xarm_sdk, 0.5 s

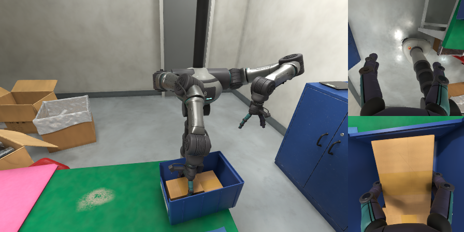R 451 -146 843, 8 -20 -98, -99 -15 -5, 64, tips 0 -38 96, 8 38 97, -8 38 97. L 270 170 950, 0 0 -100, 0 -100 0, 83, tips 0 50 96, 8 -49 97, -8 -49 97. Camera 808 -233 1322, -86 12 -49, 13 99 1
right.set_servo_cartesian([451.4, -146.2, 843.3, -177.1, -12.0, -82.2])
right.set_gripper_position(652)
right.move_thumb(0.0, -37.6, 96.4)
right.move_index(7.6, 37.5, 97.1)
right.move_middle(-7.6, 37.5, 97.1)
left.set_servo_cartesian([270.4, 170.0, 950.4, -180.0, 0.1, 0.0])
left.set_gripper_position(850)
left.move_thumb(0.0, 50.0, 96.0)
left.move_index(7.6, -49.3, 96.7)
left.move_middle(-7.6, -49.3, 96.7)

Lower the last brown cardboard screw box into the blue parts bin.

right.set_servo_cartesian([450.9, -146.0, 822.4, -177.1, -12.0, -82.3])
right.set_gripper_position(503)
right.move_thumb(0.0, -12.5, 94.1)
right.move_index(7.6, 14.8, 95.3)
right.move_middle(-7.6, 14.8, 95.3)
left.set_servo_cartesian([270.0, 169.9, 950.6, -180.0, 0.0, 0.0])
